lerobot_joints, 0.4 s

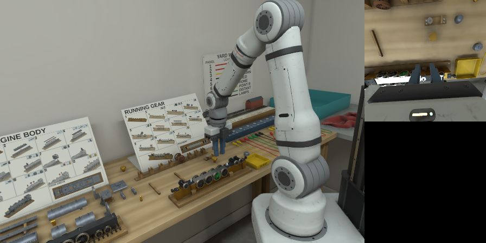R joints 56 8 131 0 42 -5, 266 -301 950, 0 0 -100, -78 -63 0, 24. Torso joints 466. Base. Camera 289 590 1403, 13 -94 -33, -99 -11 -9
{"j1.pos": 55.7, "j2.pos": 8.1, "j3.pos": 130.6, "j4.pos": 0.0, "j5.pos": 41.7, "j6.pos": -4.6, "grip.pos": 22, "t1.pos": 465.7, "forward.pos": 0.0, "left.pos": 0.0, "turn_left.pos": 0.0}

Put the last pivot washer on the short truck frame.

{"j1.pos": 57.1, "j2.pos": 22.2, "j3.pos": 115.7, "j4.pos": -0.1, "j5.pos": 42.3, "j6.pos": -5.9, "grip.pos": 22, "t1.pos": 465.7, "forward.pos": 0.0, "left.pos": 0.0, "turn_left.pos": 0.0}
